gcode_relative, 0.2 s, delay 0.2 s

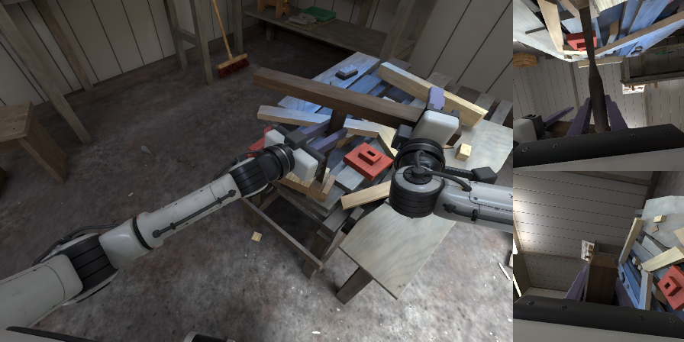R 643 -265 750, 94 -33 0, 0 0 -100, 41. L 625 -90 672, 75 -65 -8, 65 76 -1, 32. Base. Head 10 49. Camera 146 13 1046, 64 11 -76, 17 -99 0

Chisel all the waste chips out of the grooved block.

T1 G91 G1 X0.0 Y0.0 Z0.0 A0.0 B0.0 C0.0 S0.9
T2 G91 G1 X0.0 Y0.0 Z0.0 A0.0 B0.0 C0.0 S22.1
